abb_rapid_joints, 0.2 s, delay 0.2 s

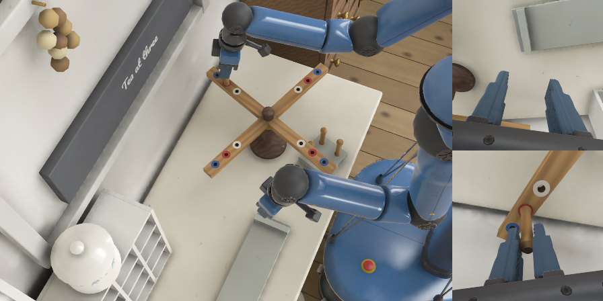R joints -20 34 72 0 -95 -3, 637 -10 880, 18 7 -98, -39 92 0, 17. L joints 22 -13 130 10 -106 -38, 371 293 858, 23 -8 -97, 34 94 0, 46. Torso joints 662. Base. Camera 157 808 2239, 24 -39 -89, -90 -42 -6
T_ROB_R: MoveAbsJ [-20.1,34.1,72.2,0.4,-94.9,-2.6], vmax, fine, tool0;
T_ROB_R: g_MoveTo 17.4;
T_ROB_L: MoveAbsJ [21.9,-12.6,129.6,9.8,-106.0,-38.4], vmax, fine, tool0;
T_ROB_L: g_MoveTo 46.3;
Set_torso [661.7];
Set_base [0.0,0.0,0.0];

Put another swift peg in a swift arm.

T_ROB_R: MoveAbsJ [-20.1,34.3,72.0,0.5,-94.9,-2.6], vmax, fine, tool0;
T_ROB_R: g_MoveTo 40.4;
Set_base [0.0,0.1,0.0];
